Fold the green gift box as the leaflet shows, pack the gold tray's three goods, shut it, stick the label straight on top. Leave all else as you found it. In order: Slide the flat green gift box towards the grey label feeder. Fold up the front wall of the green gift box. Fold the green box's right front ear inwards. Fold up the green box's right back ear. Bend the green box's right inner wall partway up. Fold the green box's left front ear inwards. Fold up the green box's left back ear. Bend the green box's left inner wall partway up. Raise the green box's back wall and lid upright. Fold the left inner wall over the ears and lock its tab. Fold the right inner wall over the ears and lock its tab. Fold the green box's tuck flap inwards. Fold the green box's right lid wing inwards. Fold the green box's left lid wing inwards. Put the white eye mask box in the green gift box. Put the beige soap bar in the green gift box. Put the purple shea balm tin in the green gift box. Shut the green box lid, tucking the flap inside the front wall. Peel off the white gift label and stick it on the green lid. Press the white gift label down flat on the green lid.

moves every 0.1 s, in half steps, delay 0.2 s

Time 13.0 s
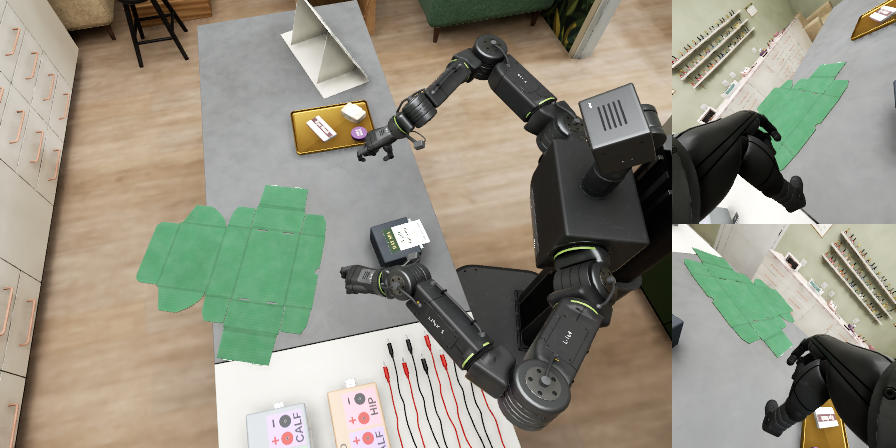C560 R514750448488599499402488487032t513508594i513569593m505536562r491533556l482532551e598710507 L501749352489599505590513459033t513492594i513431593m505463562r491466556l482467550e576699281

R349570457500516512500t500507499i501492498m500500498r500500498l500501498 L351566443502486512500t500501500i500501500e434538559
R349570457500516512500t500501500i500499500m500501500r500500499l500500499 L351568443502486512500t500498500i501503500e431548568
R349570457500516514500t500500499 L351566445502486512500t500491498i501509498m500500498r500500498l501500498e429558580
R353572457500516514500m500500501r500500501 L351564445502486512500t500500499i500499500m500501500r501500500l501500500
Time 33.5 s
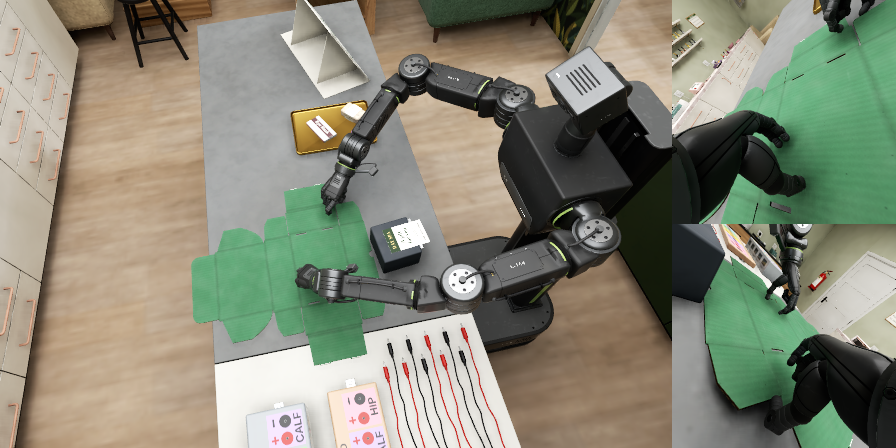C560 R488784431486597480446476419029t513510591i513568591m505537562r491533555l482532550e551730514 L473784370499600500573500431048t512492604i520431605m505431605r492467556l482467550e560730342

R500466488500500498500t502501499 Lm501494502
R500474490 Lt502497501
Li500499501
hold
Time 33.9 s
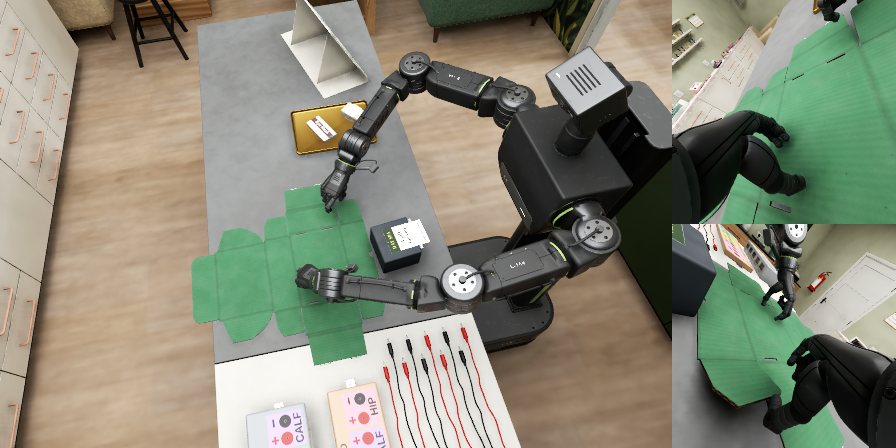C560 R488779430487597480446476419028t514511590i513568591m505537562r491533555l482532550e551728514 L473784370500600500573500431048t513491605i520430605m505431605r492467556l482467550e560730342

Rt499500500 Lt501498500
Li499499500
hold
R500504502t499500500 Lm500494502
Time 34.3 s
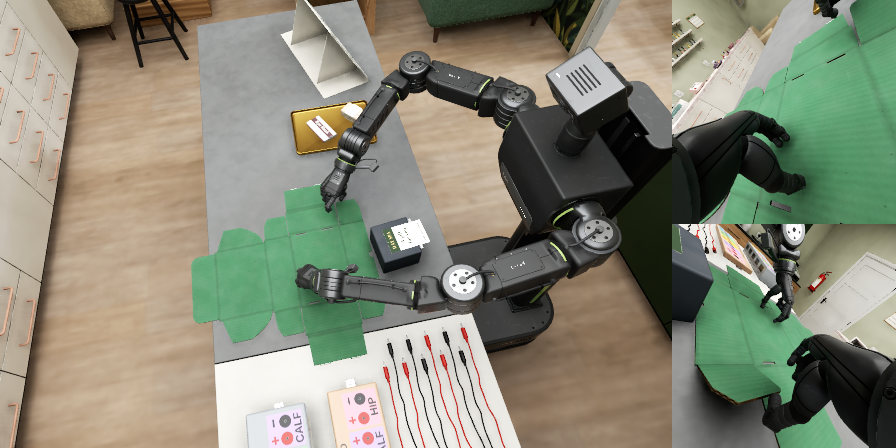C560 R488778429487597480446476419028t515511590i513568591m505537562r491533555l482532550e550727514 L473784370499600500573500431048t513491605i520430606m506430605r492467556l482467550e560730342

R506512515t499500500
R516524529500500500500t499500500 Li499500500
R527536532
R536546528
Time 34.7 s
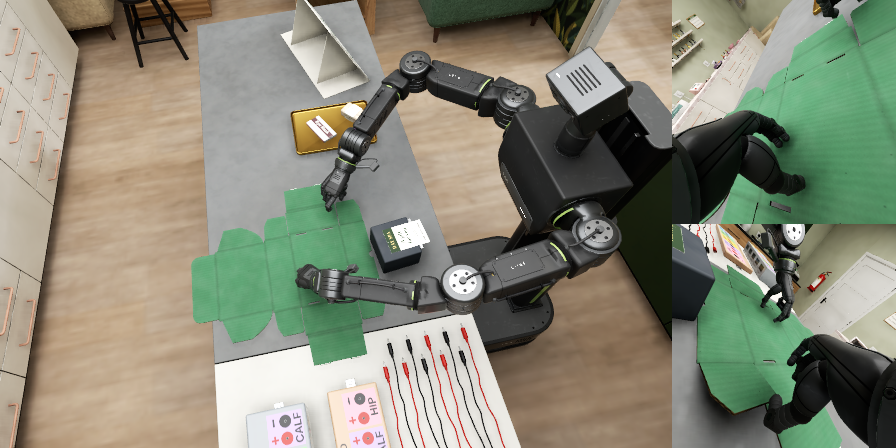C560 R488778430487597480446476419028t513511591i513568591m505537562r491533555l482532550e551728514 L473784370499600500573501431048t512491605i520430606m505431605r492467556l482467550e560730342

R536546518 Lt502498500
R529542510
R517528505
R508516499 Lt502498500m501493501
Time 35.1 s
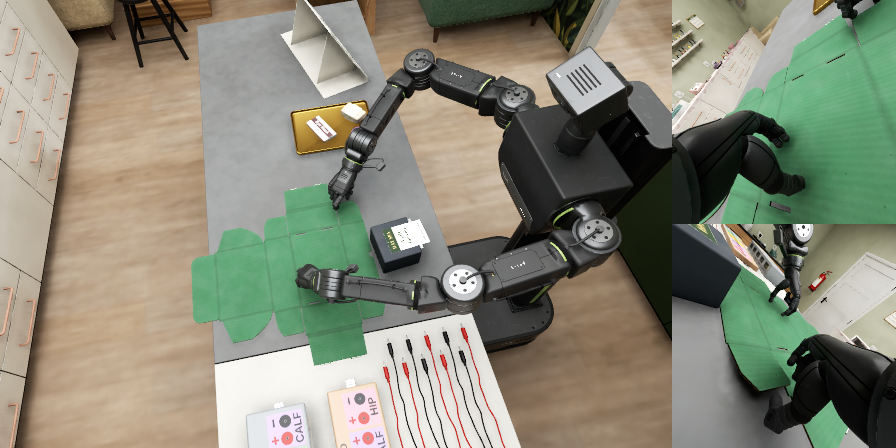C560 R494785435486597480446476419028t513511591i513568591m505537562r491533555l482532550e555729519 L473784370499600500573501431048t512491604i520430606m505431605r492467556l482467550e560730342

R504506484
R507502469 Li500500499
R511502455
R518500450
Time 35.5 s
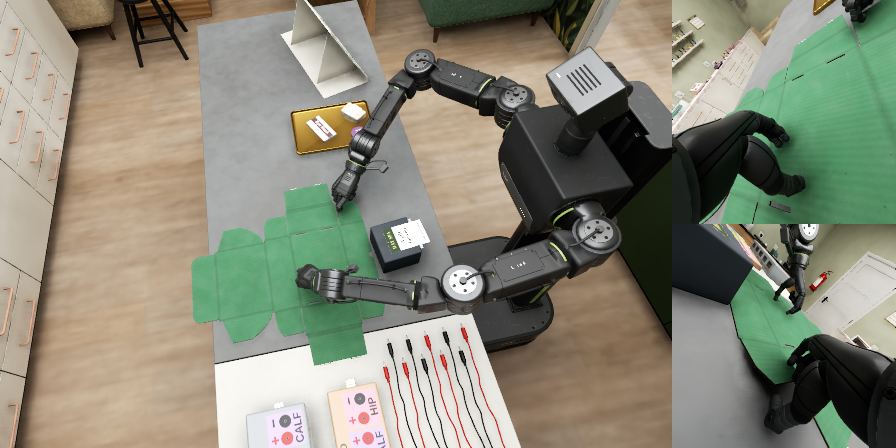C560 R496787434487597480446476419028t513511590i513568591m505537562r491533555l482532550e556731520 L473784370499600500573501431048t512491604i520430605m505430605r492467556l482467550e560731341

R525500445 Lt502498501
R529498440t500499500
R528498433e478510470 Li500501501
R523496431 Lm501493502
